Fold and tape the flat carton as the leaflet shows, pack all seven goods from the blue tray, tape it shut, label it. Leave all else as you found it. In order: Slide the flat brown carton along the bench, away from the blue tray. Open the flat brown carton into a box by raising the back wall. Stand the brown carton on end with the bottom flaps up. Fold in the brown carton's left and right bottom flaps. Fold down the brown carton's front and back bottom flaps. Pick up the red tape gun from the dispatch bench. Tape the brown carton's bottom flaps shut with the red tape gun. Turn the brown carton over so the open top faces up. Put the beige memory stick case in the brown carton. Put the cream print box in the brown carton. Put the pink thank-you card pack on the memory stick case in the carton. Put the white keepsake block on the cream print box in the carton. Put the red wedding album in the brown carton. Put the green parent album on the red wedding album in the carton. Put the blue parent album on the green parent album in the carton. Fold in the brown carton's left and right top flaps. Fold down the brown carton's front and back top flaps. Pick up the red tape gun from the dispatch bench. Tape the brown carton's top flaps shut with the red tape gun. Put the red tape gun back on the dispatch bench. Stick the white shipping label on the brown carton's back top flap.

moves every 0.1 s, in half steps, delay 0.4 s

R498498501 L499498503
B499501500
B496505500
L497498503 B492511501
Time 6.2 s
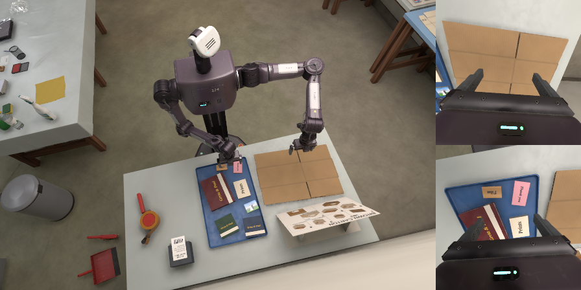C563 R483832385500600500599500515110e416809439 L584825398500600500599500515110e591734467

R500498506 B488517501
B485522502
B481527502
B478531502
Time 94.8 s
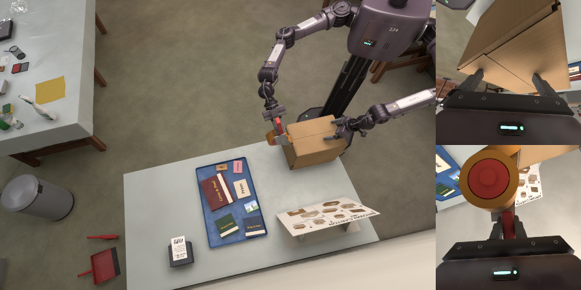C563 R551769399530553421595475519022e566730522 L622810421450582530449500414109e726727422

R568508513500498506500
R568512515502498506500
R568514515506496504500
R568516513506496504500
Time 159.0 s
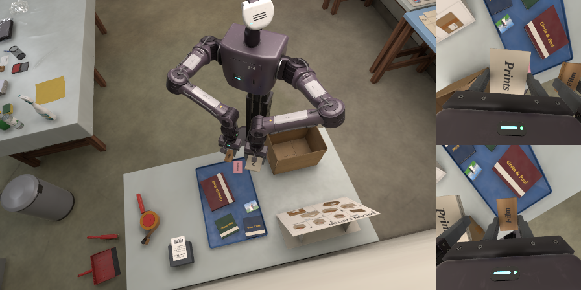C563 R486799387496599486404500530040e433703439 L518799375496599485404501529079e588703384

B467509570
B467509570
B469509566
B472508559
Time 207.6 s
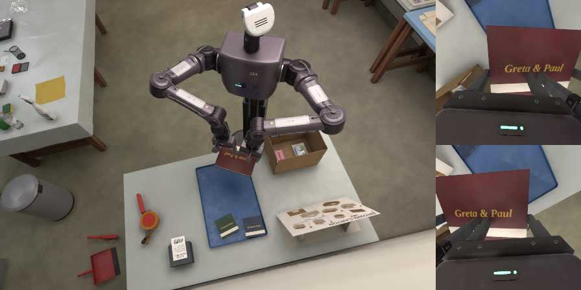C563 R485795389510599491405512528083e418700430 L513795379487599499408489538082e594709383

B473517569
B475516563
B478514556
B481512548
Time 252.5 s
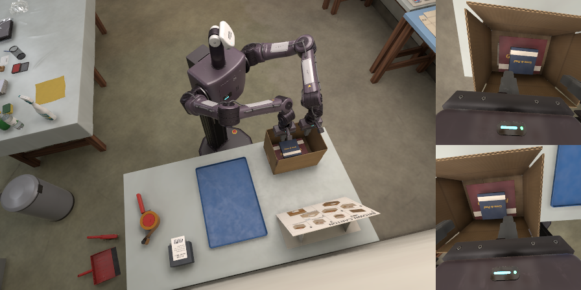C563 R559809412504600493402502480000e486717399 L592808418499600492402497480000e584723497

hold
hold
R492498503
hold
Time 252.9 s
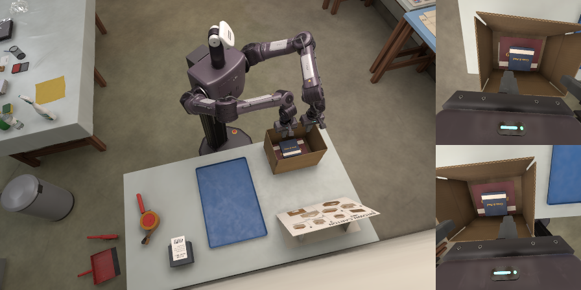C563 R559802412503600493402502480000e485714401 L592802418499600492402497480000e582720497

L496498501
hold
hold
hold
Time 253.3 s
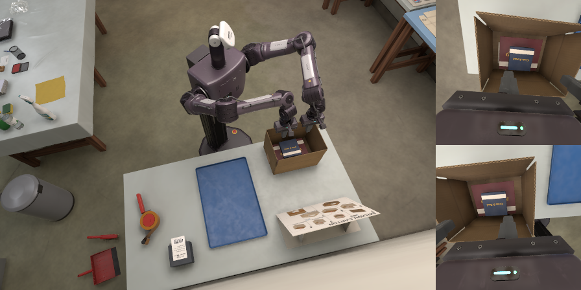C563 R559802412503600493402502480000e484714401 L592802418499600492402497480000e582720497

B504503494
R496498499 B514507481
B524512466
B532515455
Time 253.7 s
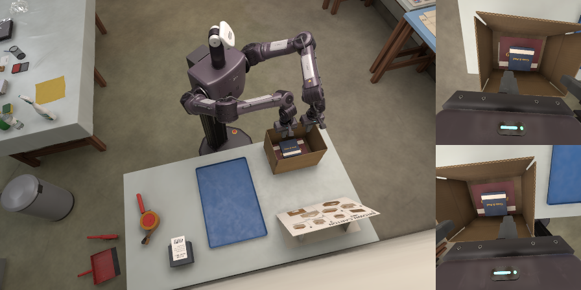C563 R559802412503600493402502480000e484714401 L592802418499600492402497480000e582720497

B536517451
B535516453
L493496504 B529514460
B520509471
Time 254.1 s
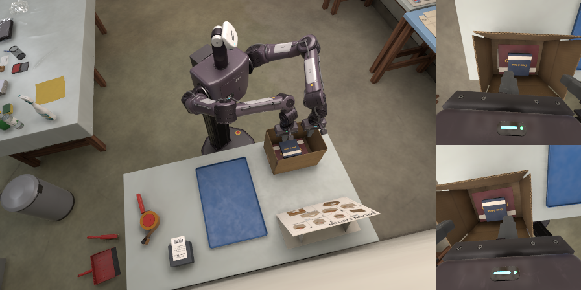C563 R559802403503600493401502487000e485715398 L593801407498600492401497488000e588720488

B508504486
hold
hold
hold
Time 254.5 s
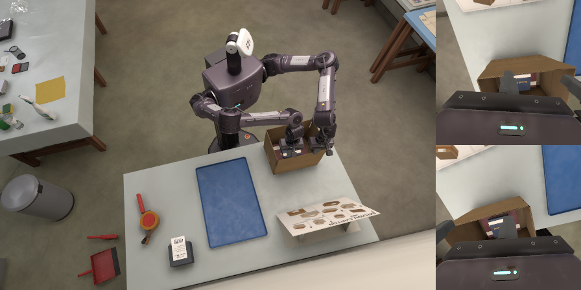C563 R562803383502600493400502501000e486714389 L596803383497600493400497501000e601720465

hold
hold
hold
hold
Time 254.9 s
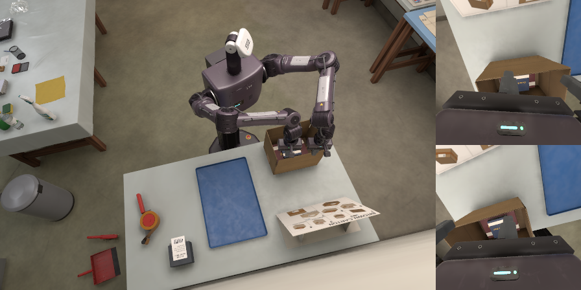C563 R560801384502600492400502502000e485714388 L593801383497600492400498502000e603720462

hold
hold
R475506507504494480500 L505504521502494499528
R455514511507486458500 L515510539504488499540
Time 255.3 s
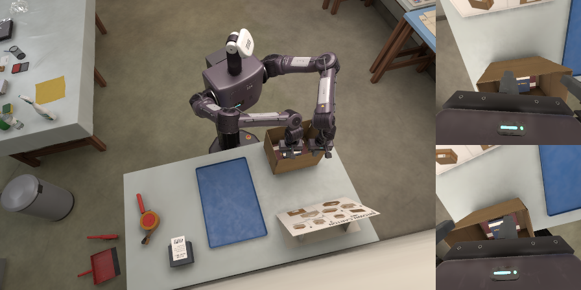C563 R561803382502600493400502502000e486715388 L595802381497600493400497502000e602720461

R443512513510484448500 L514510546506486498540
R443508517510484450500 L512508547506486498540e513498525
R444508521510484450500 L517508549506486498540e511496526
R448508522510484450500 L519510550506486498540
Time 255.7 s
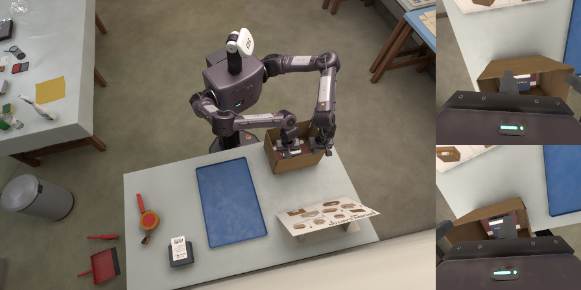C563 R558803384512599494401512499000e480715384 L596803385497600494400497499000e603720462

R448508520509484452500 L521512550506484498540
R449506517508486455500 L519510544504486499540
R468504511505492471500 L510504528502492499540
R489500504 L502500512502498499532
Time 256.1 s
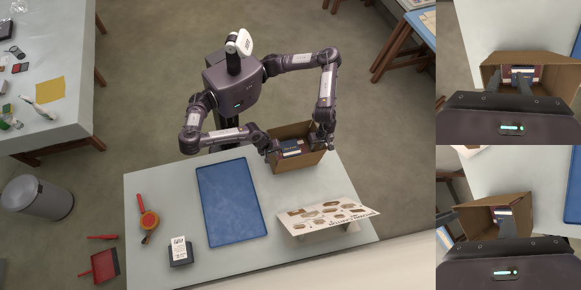C563 R545806387549587505414550489000e444725371 L599805395499600497401499488042e607720469

hold
hold
hold
hold
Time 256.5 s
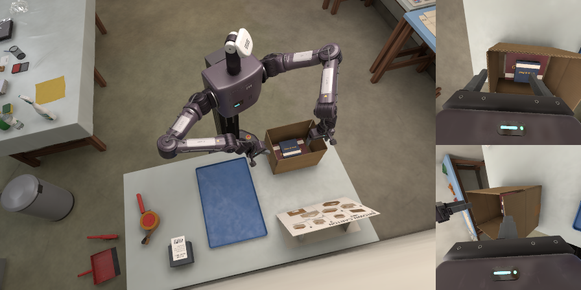C563 R537807390570570513431571486000e416740375 L602807403500600500402500480100e610721475

hold
R498498501
L500498500
hold
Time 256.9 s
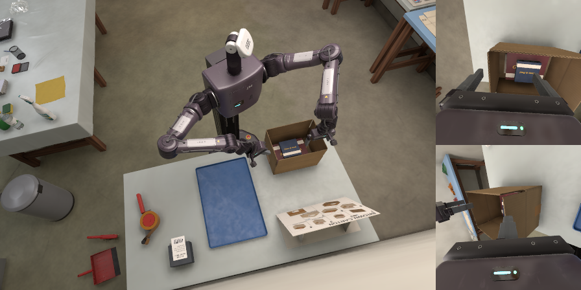C563 R537807390569571514431571486000e416741375 L603807402500600500402500480110e610721475

hold
hold
R510524505e520500489 L499520504
R521548506e538508481 L500540506
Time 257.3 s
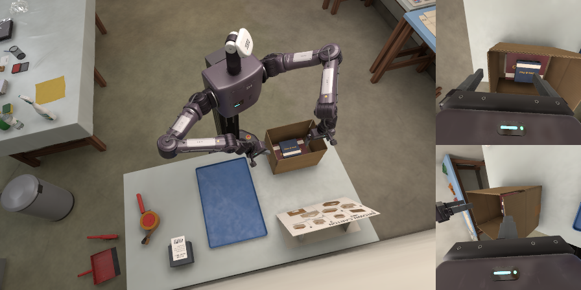C563 R537807390569571514431571486000e416740375 L603807402500600500402500480110e610721475

R532548506e547514478 L492542503
R539536508e552512478 L480532498
R546524512e561506479 L462520494
R551518512e568506481 L447512493
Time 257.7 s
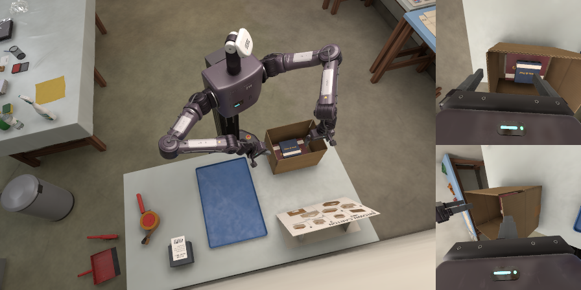C563 R539811390569571514431571486000e417740374 L603810403500600500402500480110e610722474

R549522515e566510484 L444514492
R546532512e563516487 L449520492
R539542510e556524489 L451530493
R528548507e546526493 L453538493
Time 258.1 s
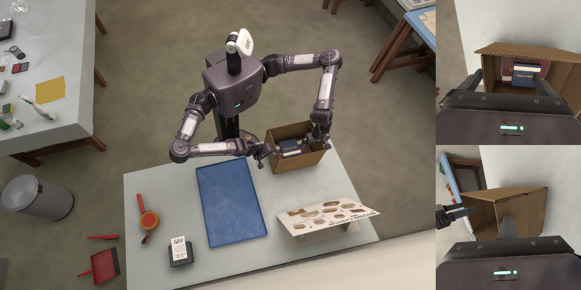C563 R549818392569571514431571486000e429743369 L597816401501600500402501480110e611725472

R515550506e532526495 L458546495
R503546503501500502500e520526497 L465552495
R487532500e504516499 L474556498
R475514500 L483554499
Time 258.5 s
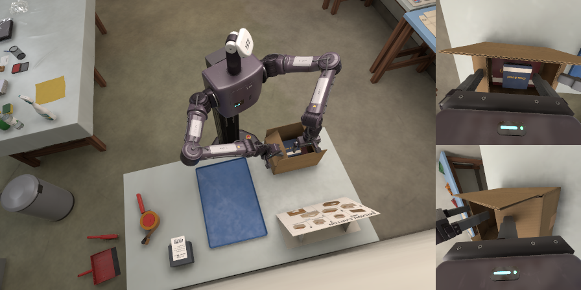C563 R559825394570570514431571486000e441746366 L587822399501600500402501480110e609726467

R468486507 L490542501
R468466513 L494530502
R479472512 L497514503
L497506503
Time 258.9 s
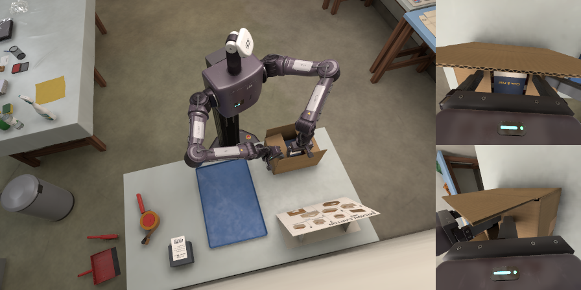C563 R559833394569571514431571486000e445750366 L581833398501600500402501481110e608731460

hold
hold
hold
hold
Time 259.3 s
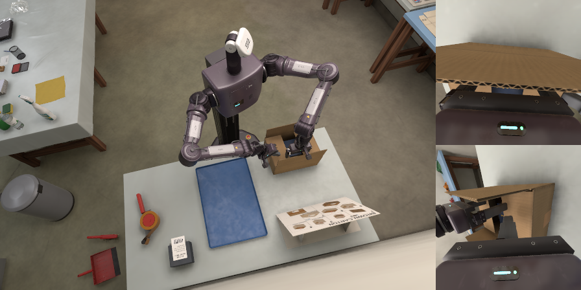C563 R554828396569571514431571486000e440748366 L580837398501600500402501480110e607734458

R492480539495500523500
R483460573490500546500e600420508
R482452584489500554500e627398526
R484452582488500557500
R489446573488500557500
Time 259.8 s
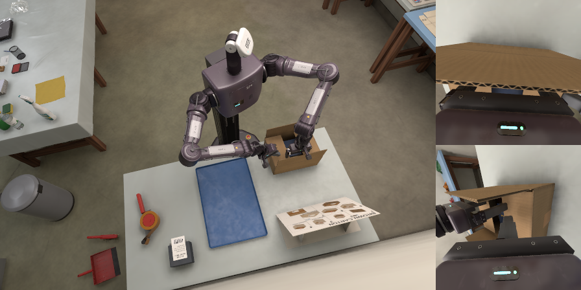C563 R554828396569571514431571486000e440748366 L580838398501600500402501480110e607734458

R496442569487500555500
R500444568489500548500
R501456565492500539500
R496482556497500522500
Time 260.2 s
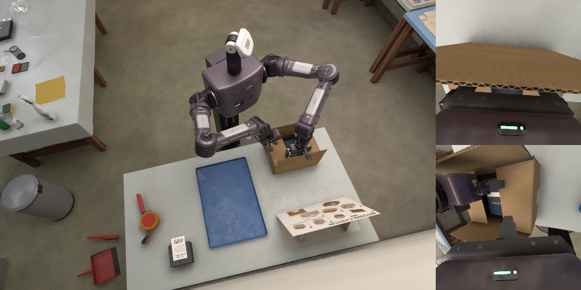C563 R551819412539592508410539482000e464729371 L580838398501600500402501480110e607735459

R491508543
R491524522500500500500
R494530506
R497520503500500500500
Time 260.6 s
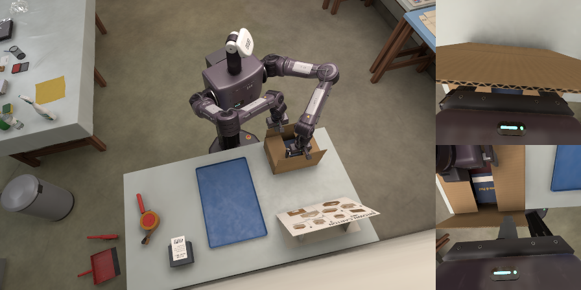C563 R551808427504600500402504480000e488716389 L580838398500600500402500480110e607735459

R499512498
R502514476 L497504503
R507518453
R510522444e489506487
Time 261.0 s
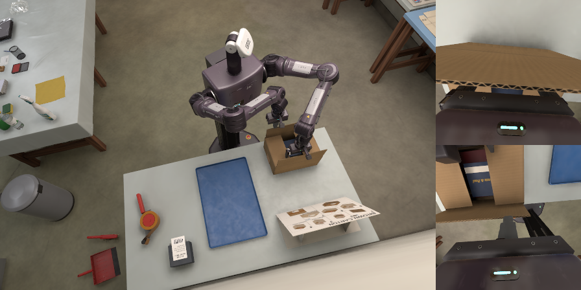C563 R550811433500600500402500480000e493718391 L580838398500600500402500480110e607735459

R508526444
R508532449
R507538453
R507542459
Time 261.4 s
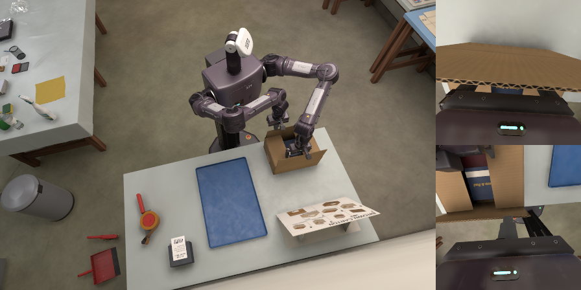C563 R551812428500600500402500480000e492718390 L580838398501600500402501480110e607735458

R507546464
R505550471
R504554475
R502554482 L497500503
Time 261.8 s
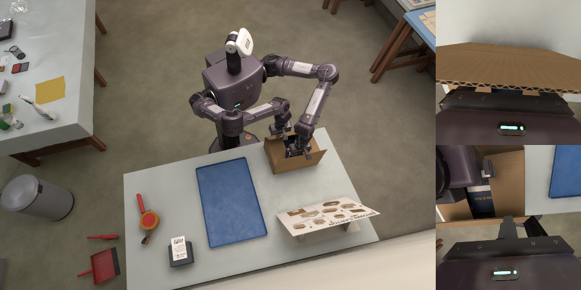C563 R553817417500600500402500480000e490721387 L580838398501600500402501480110e607735458

R501550489 L499492503
R500536494 L506458504
R499520496 L514426504500500500472
L523408499e498454526
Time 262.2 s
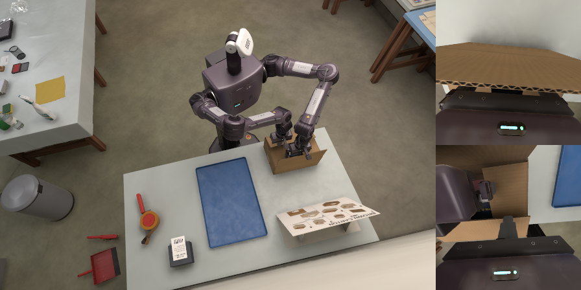C563 R555827410500600500402500480000e492726385 L580838398501600500402501480110e607735458

L530406496500500500460e493452523
L537412492500500500460
L538422487500500500460
L530448475502500499460
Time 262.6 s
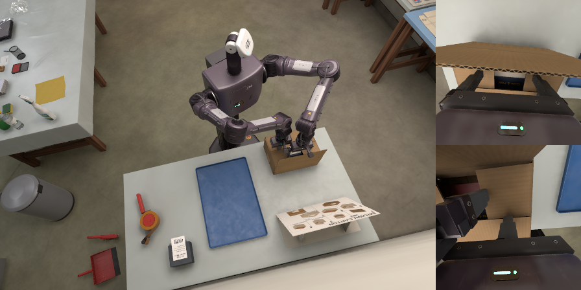C563 R555835408500600500402500480000e493731385 L582829398500600500402500480110e608731462

L519474464502500499460e474484469
L510496461500500500460e475492464
L505508466499500498460
L502526482499500498460
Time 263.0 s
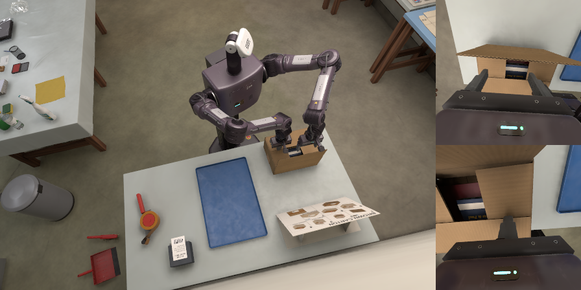C563 R555835408500600500402500480000e493731384 L590810396500600499402500480082e607722467

L498534494500500500460
L498524501500500500463
L497514503
hold
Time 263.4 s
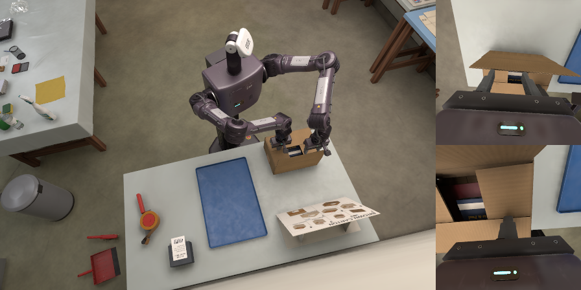C563 R555835408500600500402500480000e493731384 L594808389500600500402500480052e602720461

hold
hold
hold
hold
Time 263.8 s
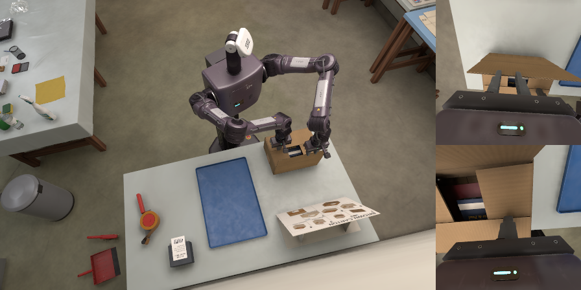C563 R555835408500600500402500480000e493731384 L594811387500600500402500480030e602722459

hold
hold
hold
R498502501 L499514509
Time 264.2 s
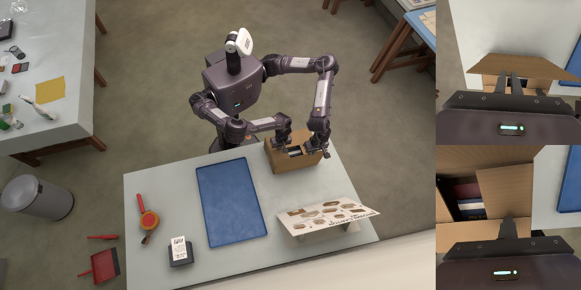C563 R555835408500600500402500480000e493731384 L594811387500600500402500480003e602722459

R496502508 L494514525
R495502516 L490516546
R493500523 L490520556
R495500523e506498506 L488524557
R496500514 L489528554
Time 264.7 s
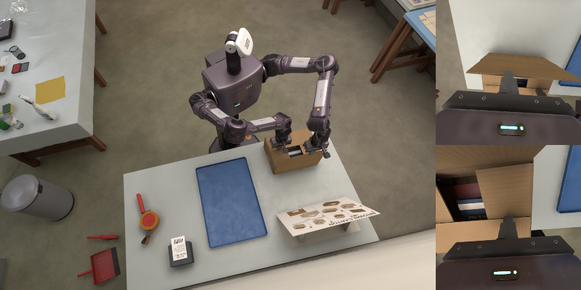C563 R555835408500600500402500480000e493731384 L593811388500600499402500480000e603722460

L490532550
R497502503 L490538546
L491542543
L492546539
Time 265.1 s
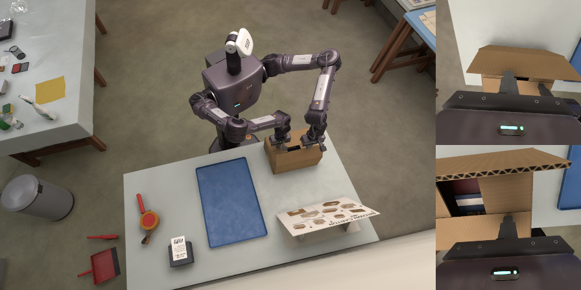C563 R555835411500600499402500480000e494730385 L591813398500600499402500480000e607722467

L494546532
L496548525e507516502
L496550520
L497552516
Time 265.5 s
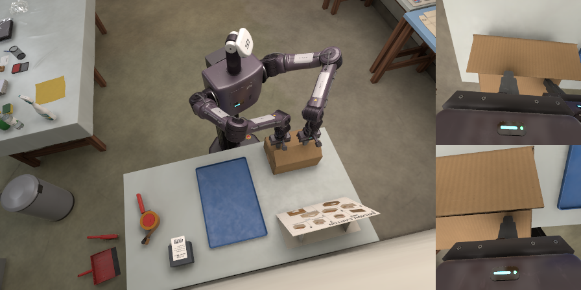C563 R555835412500600499402500480000e494730386 L589820408500600500402500481000e611725473

L498550511
L498530507
R497496503 L499506503
R497470510 L501466496
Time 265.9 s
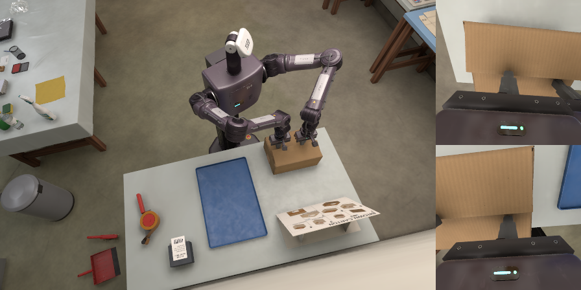C563 R555835412500600499402500480000e494730385 L589830412500600500402500481000e613729475

R495442516 L503432484
R491428524 L504416473
R490422527 L504412469e480458492
R493402517 L500398477e478452499
